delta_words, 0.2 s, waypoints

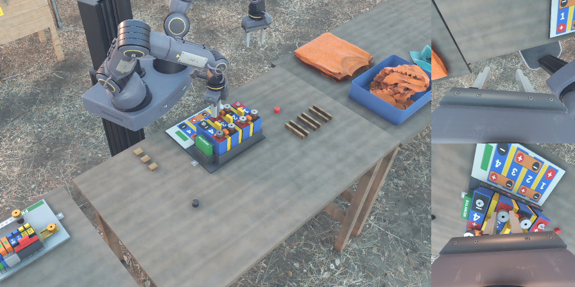R 1 1060 1186, 0 100 1, 37 -1 93, 26. L 167 996 1556, 0 100 0, -93 0 -36, 58. Base. Camera 1213, 0 72 69, 100 0 0

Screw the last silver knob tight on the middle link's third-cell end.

R right 0 cw 29 close 25 L near 1 tipaway 0 B500500500
